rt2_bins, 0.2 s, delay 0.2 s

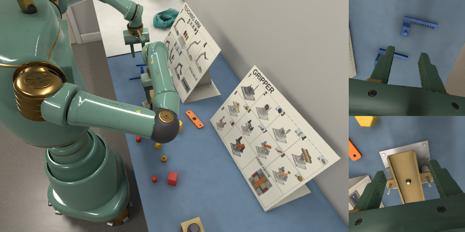R 415 -82 133, 0 0 -100, -100 1 0, 67. L 407 235 124, 0 1 -100, -100 9 0, 38. Base. Camera 260 -754 847, 20 61 -77, 95 -31 0

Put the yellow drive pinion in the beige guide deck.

0 117 89 113 128 128 128 167 128 128 128 128 128 128 167 128 128 128
